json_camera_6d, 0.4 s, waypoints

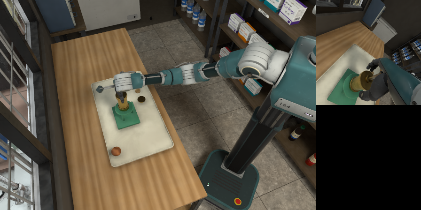R -192 -53 1129, 0 60 80, -32 -76 56, 69, tips 15 5 124, 24 88 125, 6 89 125, -10 41 65, -21 39 59. Base. Camera 1861, -1 -59 -81
{"arm": {"position": [-0.192, -0.053, 1.129], "rotation": [-0.946, 0.259, -0.195, -0.324, -0.761, 0.562], "gripper": 0.069, "thumb": [0.015, 0.005, 0.124], "index": [0.024, 0.088, 0.125], "middle": [0.006, 0.089, 0.125], "ring": [-0.010, 0.041, 0.065], "little": [-0.021, 0.039, 0.059]}, "base": [0.000, 0.000, 0.000]}

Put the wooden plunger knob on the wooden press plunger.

{"arm": {"position": [-0.193, -0.066, 1.113], "rotation": [-0.946, 0.260, -0.194, -0.324, -0.761, 0.562], "gripper": 0.062, "thumb": [0.015, 0.007, 0.124], "index": [0.024, 0.087, 0.125], "middle": [0.006, 0.087, 0.125], "ring": [-0.010, 0.041, 0.066], "little": [-0.020, 0.039, 0.060]}, "base": [0.000, 0.000, 0.001]}
